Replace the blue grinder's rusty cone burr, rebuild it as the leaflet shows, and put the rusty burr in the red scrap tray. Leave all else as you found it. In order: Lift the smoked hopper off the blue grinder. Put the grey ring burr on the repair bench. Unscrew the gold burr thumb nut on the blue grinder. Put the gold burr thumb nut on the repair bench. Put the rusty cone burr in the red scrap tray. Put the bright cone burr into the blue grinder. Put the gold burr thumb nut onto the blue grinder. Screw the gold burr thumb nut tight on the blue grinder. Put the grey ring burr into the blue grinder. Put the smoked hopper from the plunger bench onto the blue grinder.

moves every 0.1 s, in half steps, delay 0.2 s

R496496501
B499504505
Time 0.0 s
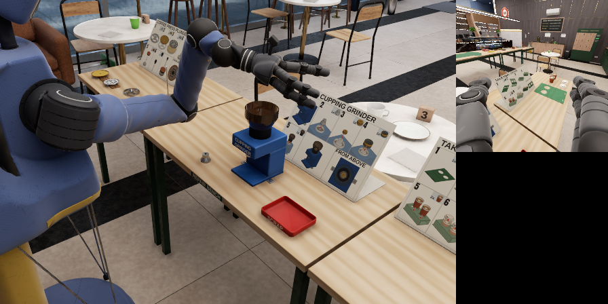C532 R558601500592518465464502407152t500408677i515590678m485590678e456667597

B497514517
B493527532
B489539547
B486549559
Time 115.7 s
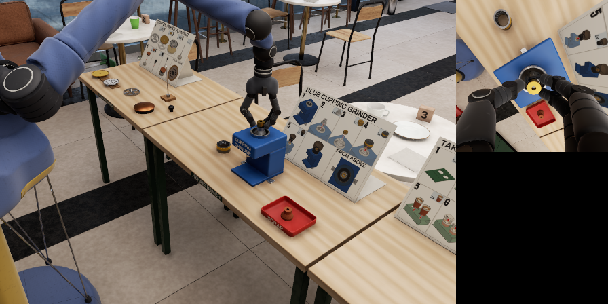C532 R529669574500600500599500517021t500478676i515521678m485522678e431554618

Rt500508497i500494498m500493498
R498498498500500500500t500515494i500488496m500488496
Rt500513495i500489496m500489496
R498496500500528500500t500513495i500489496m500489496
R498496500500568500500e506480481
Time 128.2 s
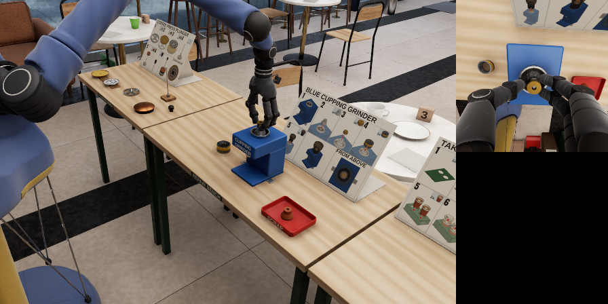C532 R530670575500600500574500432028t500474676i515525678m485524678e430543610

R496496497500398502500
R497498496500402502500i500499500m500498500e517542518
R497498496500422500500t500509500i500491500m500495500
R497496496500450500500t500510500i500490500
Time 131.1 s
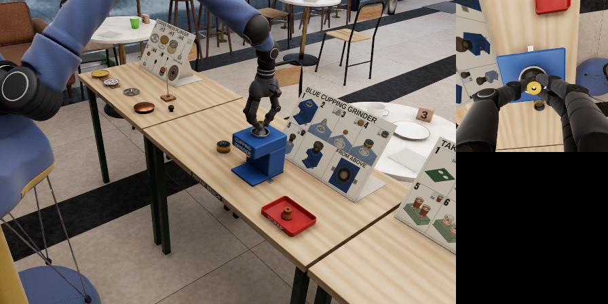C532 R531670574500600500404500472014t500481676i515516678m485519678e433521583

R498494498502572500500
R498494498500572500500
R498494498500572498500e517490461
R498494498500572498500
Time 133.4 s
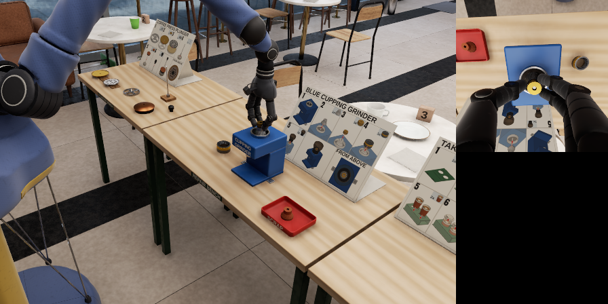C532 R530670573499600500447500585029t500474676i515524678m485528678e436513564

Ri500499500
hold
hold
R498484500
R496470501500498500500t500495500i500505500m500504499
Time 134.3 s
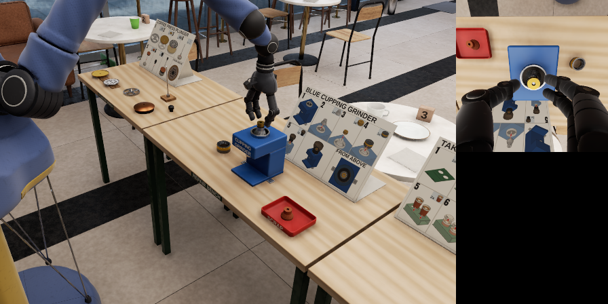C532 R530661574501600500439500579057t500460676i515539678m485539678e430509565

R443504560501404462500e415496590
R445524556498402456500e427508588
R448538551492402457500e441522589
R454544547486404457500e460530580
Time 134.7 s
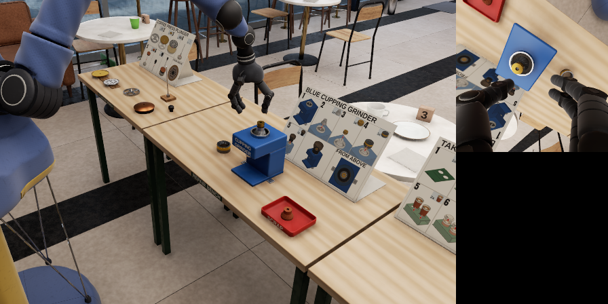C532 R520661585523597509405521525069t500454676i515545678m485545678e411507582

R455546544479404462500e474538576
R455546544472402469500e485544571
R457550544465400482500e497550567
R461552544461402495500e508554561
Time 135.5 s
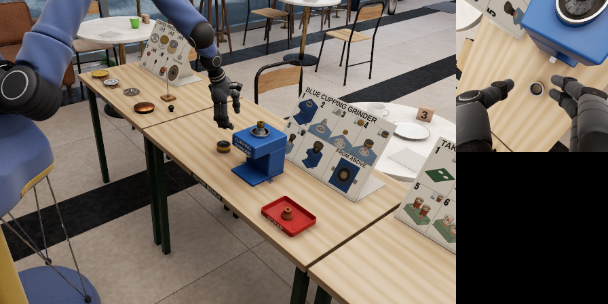C532 R503684605525596514476520405070t500454676i515546678m485546678e402526612

R474566532471406524500e543582551
R479566525479416521500e541582547
R488550514490440513500
R493534505497462506500
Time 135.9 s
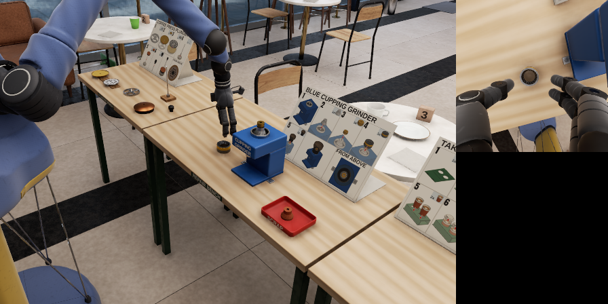C532 R498698612503600501541500409070t500454676i515546678m485546678e408541623

R496514501500482502500
hold
hold
R496508501
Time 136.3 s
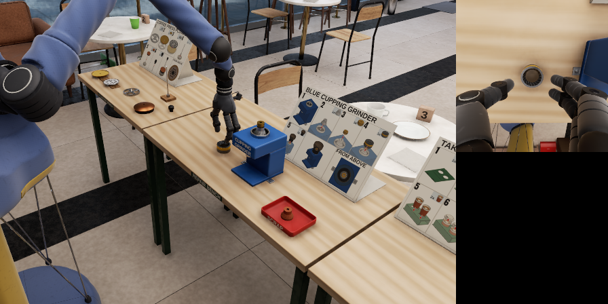C532 R497703612500600500557500418070t500454676i515546678m485546678e410547626

R496524503
R496542503
R498550500e528540510
R498544498e525534509
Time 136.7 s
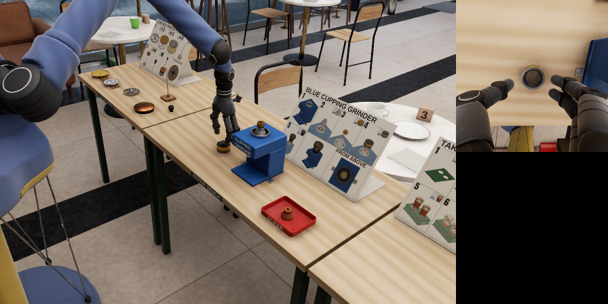C532 R497708613500600500556500417070t500454676i515546678m485546678e411551628

R498526498
R496510499
hold
hold
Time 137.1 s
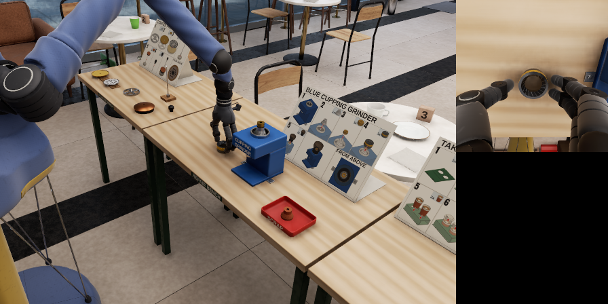C532 R497716613500600500556500417070t500454676i515546678m485546678e414555629

Rt500504500i500496500m500496500
Rt500512500i500488500m500488500
Ri500488500m500488500
Rt500512500i500488500m500488500
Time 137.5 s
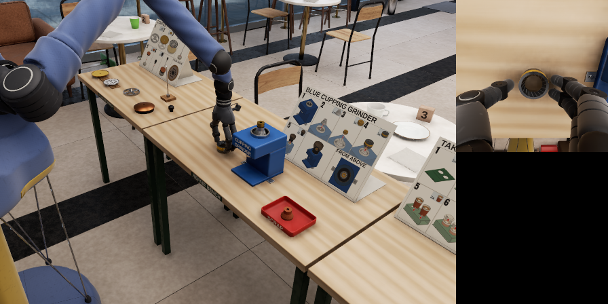C532 R497716613500600500556500417062t500457676i515542678m485542678e414555629

Rt500501500i500499500m500499500
R498498500t500507498i500496498m500496498
Rt500513496i500491497m500491497
Rt500516496i500488497m500488497
R498496498t500517495i500485497m500486497
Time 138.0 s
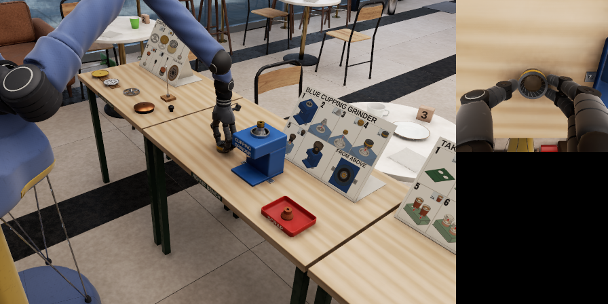C532 R497716613500600500556500417050t500464676i515537678m485536678e414555629

Rm500486497
hold
Rt500517496m500486497
hold
R498494498
R498486500
R498472500
R498450498
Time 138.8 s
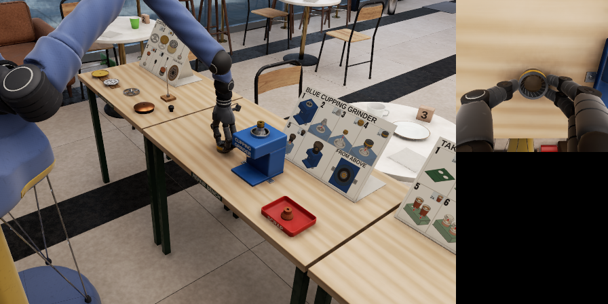C532 R497716613500600500556500417049t500464676i515536678m485535678e414555629

R497428496e485460482
R501406494500504498500e482446472
R507392489500508498500e481438464
R512388484500510500500
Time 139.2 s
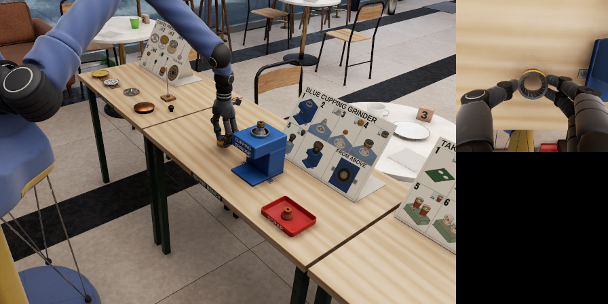C532 R497705613500600500556500417049t500464676i515536678m485535678e409545625

R517390478500512500500
R523394473500512500500e498446454
R528398466500514502500e507448451
R536404453500514502500e519456449
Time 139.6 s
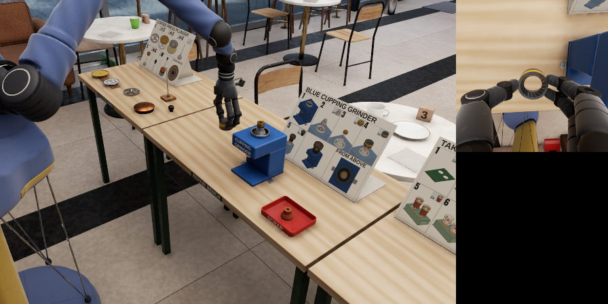C532 R500682609501600500549500413049t500464676i515536678m485535678e404532616

R543414444500514500500e527464448
R552428435500514500500e539474448
R559442428498512500500e550484451
R564462421498512500500e564494451
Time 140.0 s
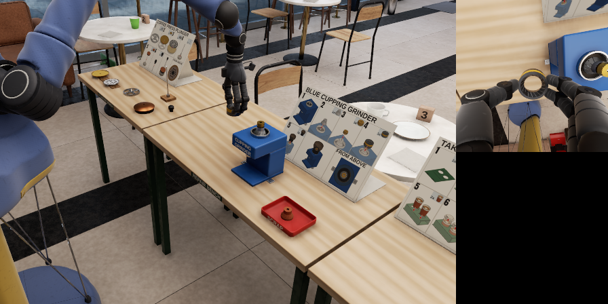C532 R509663599501600501540500408049t500464676i515536678m485535678e408522605

R564478421500510500500e569504454
R562496421500506498500e572514462
R553512430500504498500e571522470
R532530455e559530488
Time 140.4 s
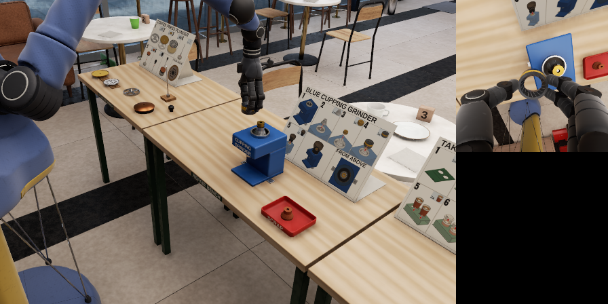C532 R523657582500600500532500405049t500464676i515536678m485535678e421521595

R511542480e543534504
R499540496e530532512
R496530501e523526509
R496514499
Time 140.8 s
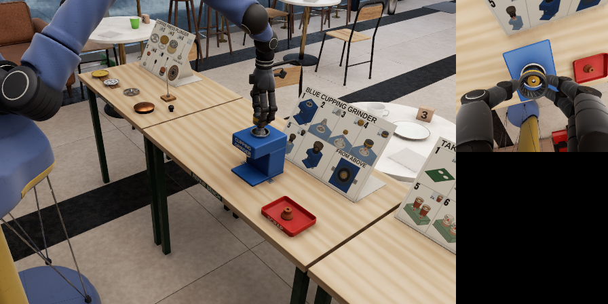C532 R530665574500600500531500405049t500464676i515536678m485535678e429526595

hold
hold
hold
hold
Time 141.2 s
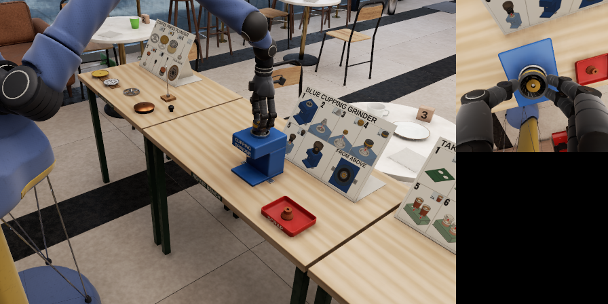C532 R530669574501600500531500405049t500464676i515536678m485535678e430527595

hold
R498498498
R498502498
R496504499
R496504499
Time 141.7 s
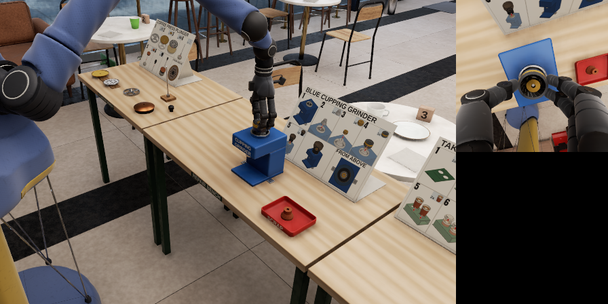C532 R530669574501600500531500405049t500464676i515536678m485535678e430528595

R498504498
R498506498
R498506498
R496506499
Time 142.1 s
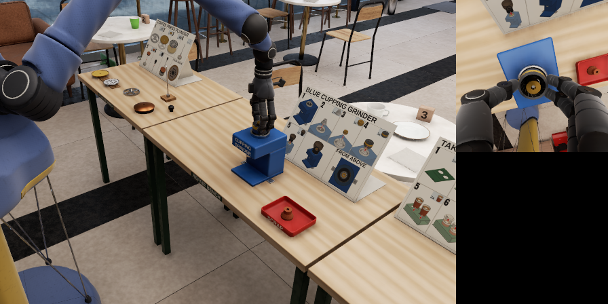C532 R530671574501600500531500405049t500464676i515536678m485535678e431529596

R496504499
R498504500
R498502500
hold
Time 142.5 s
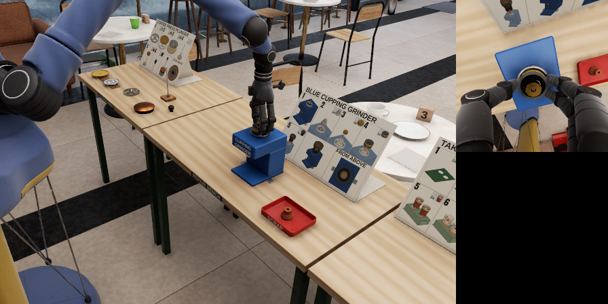C532 R530673574501600500531500405049t500464676i515536678m485535678e431530597

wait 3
R498498498t500509498i500493499m500493499
Rt500499500i500499500m500499500
Rt500498500i500501500m500502500
Rt500497500i500503500m500503500
Rt500497500i500504500m500504500
Rt500492500i500508500m500508500
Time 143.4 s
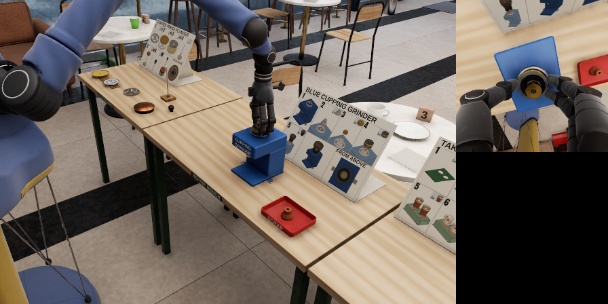C532 R530674574501600500531500405052t500462676i515537678m485537678e432531597

Rt500492500
hold
hold
hold
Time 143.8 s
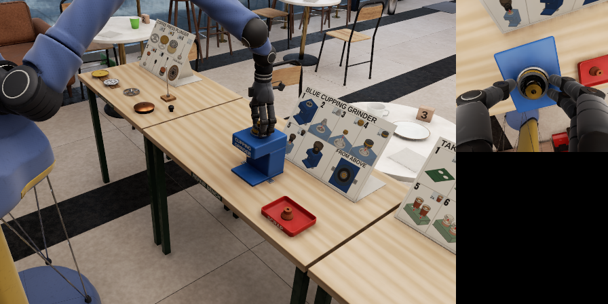C532 R530674575501600500531500405067t500455676i515544678m485544678e432531597

Rm500501500
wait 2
R498482498
R498468498
R496448499e494480483
R493434495t500496500i500505500m500504500e489472477
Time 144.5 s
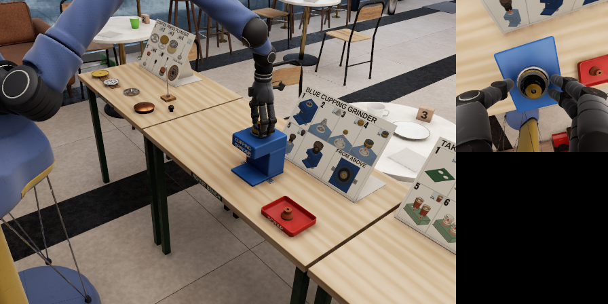C532 R530672574501600500531500405069t500453676i515545678m485545678e431529597

R487430478500502500500t500487500i500513500m500513500e483468476
R476432455500504500500t500480500i500521500m500521500
R464446428502510498500t500474500i500525500m500526500
R456462411504516497500t500479501i500525500m500525500e486468468
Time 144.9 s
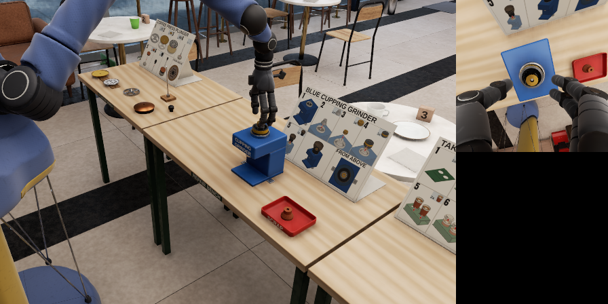C532 R528659571501600500530500405084t500446677i515552678m485552678e424521592

R453480403506522497500t500485500e495472462
R450494400506528497500t500490500e501476462
R450508398506534497500e509480460
R452518399508538497500t500497500e518484455
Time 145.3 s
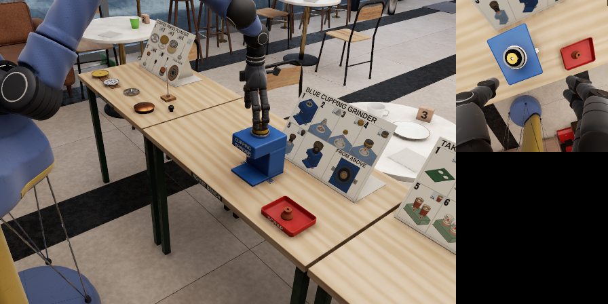C532 R520653553503600504517503402136t500421677i515579678m485580678e420514584

R455528405510542497500t500501500e528488450
R455536405510546497500e535492443
R457546407512550496500e544496436
R460554411514554498500e555502428
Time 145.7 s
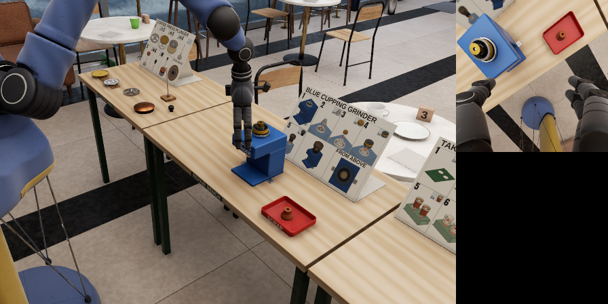C532 R510658532508599509488510401141t500417677i515581678m485581678e424509573

R463562416514554500500e562508421
R465568422514556500500e569514414
R468574428516558500500e574522407
R471580433518558502500e583536408
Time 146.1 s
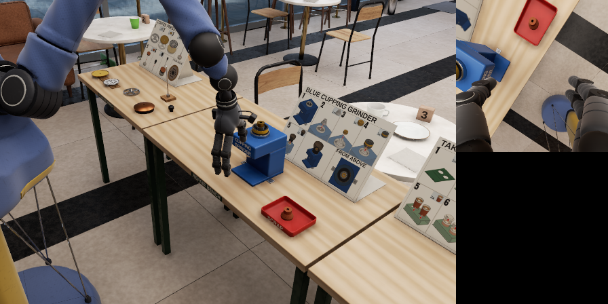C532 R503671514513598515451520415140t500418677i515581678m485581678e436510556

R474588439519558504500e600566436
R478590444517556506500e601576438
R481594452517556506500e595576423
R484596458519556508500e598594432
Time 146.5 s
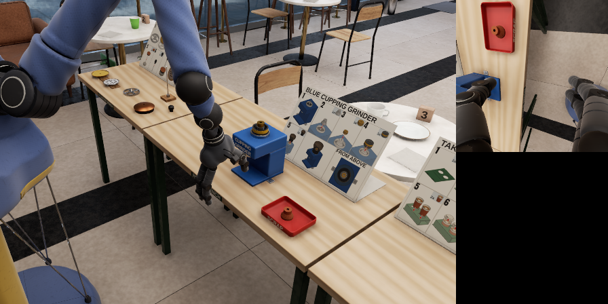C532 R498690500519596522420528447140t500418677i515581678m485581678e454520540

R487598461519554508500e592600437
R489602465517552508500e578596419
R492602473517548508500e564586409
R495602478515546510500e557588414
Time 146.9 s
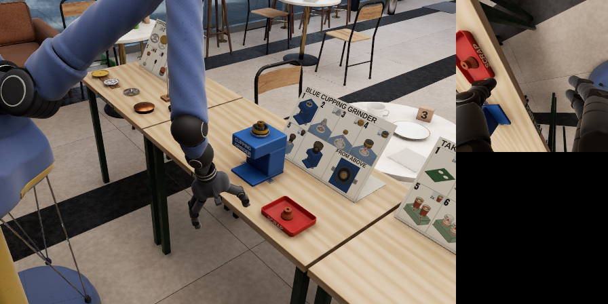C532 R495711492522594526404526488140t500418677i515581678m485581678e472539524

R498604482512544511500e550588423
R500604486510540511500
R503606492509536509500
R505606495507532509500
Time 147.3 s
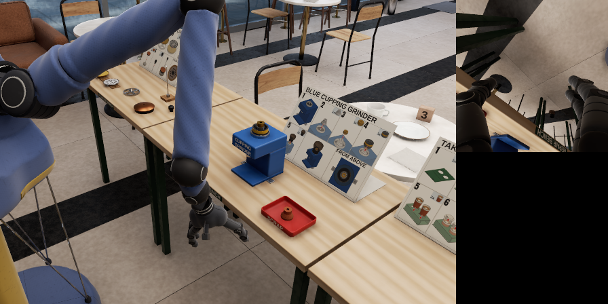C532 R495734487524593528404518523140t500418677i515581678m485581678e483557508

R506604497507528507500
R506602501505522505500
R506598503503516504500
R507586505502510502500
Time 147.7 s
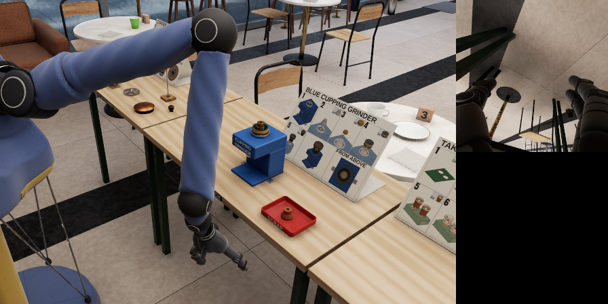C532 R497758487524593528411509545140t500418677i515581678m485581678e490576495

R506562503
R504538501500502500500e511546494
R500516502
hold
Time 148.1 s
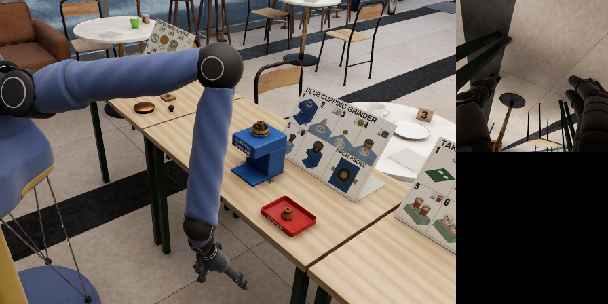C532 R499775488524593528414507550140t500418677i515581678m485581678e493589490

hold
hold
R496496501500496500500
R494498503498492500500
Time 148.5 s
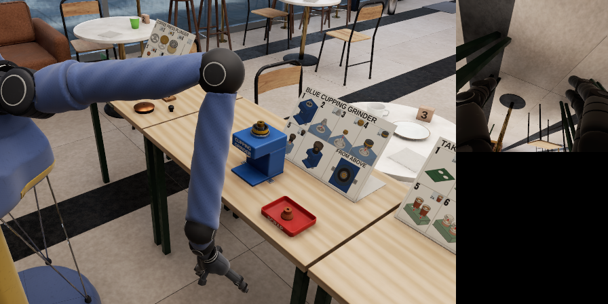C532 R499776488524593528414507551140t500418677i515581678m485581678e493590490

R491498507498484500500
R485496510498476500500
R483496510500470500500
R482496513500468502500
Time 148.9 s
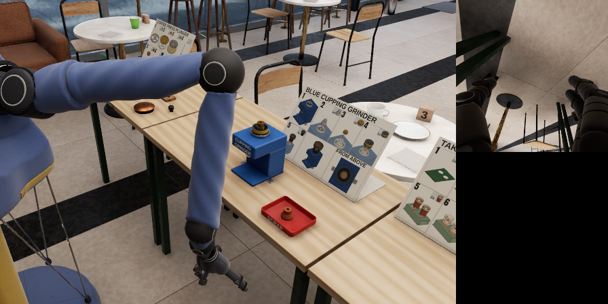C532 R497776489521593529410507543140t500418677i515581678m485581678e493589491

R483498512500466502500
R483498512500466500500
R483498510502470500500
R485496510502474500500
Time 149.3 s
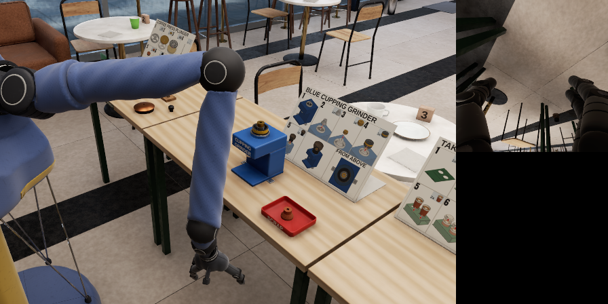C532 R494776492513593533402506520140t500418677i515581678m485581678e493590493

R489496508502480500500
R493496505500488500500
R496498501500494500500
hold
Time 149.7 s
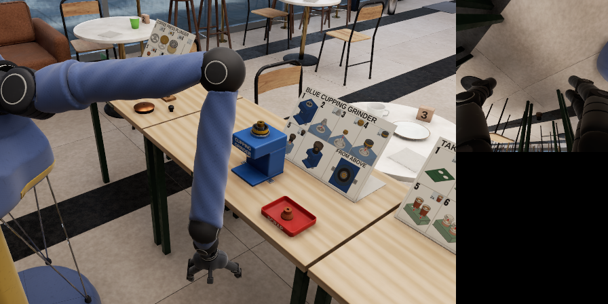C532 R491776494507593536400507503140t500418677i515581678m485581678e494590493

hold
hold
B500502501
B501507505
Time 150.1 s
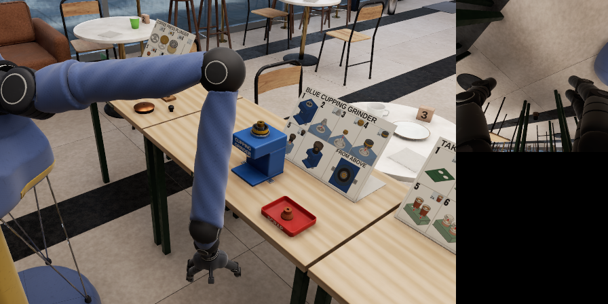C532 R491776494507593536400507501140t500418677i515581678m485581678e494590493

B502515512
B502523518
R496494503 B503530524
B504537530
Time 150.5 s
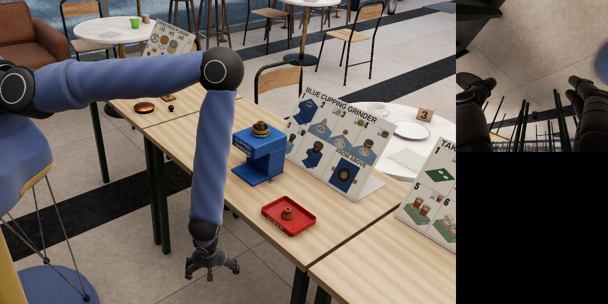C532 R488777500506593536400506499140t500418677i515581678m485581678e489590502

B505544535
B505551540
B505557545
B505561548
